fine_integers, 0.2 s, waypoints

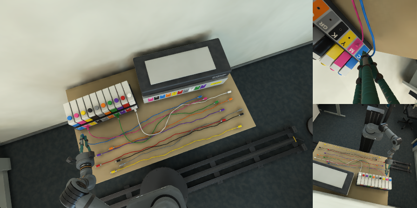R 581 371 81, 90 5 -43, -43 -3 -90, 15. Base. Camera 316 -45 1303, 26 -8 -96, -32 -95 -1
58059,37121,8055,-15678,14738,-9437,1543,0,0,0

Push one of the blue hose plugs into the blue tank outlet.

59578,37238,7255,-15174,15594,-9855,38,5,12,1
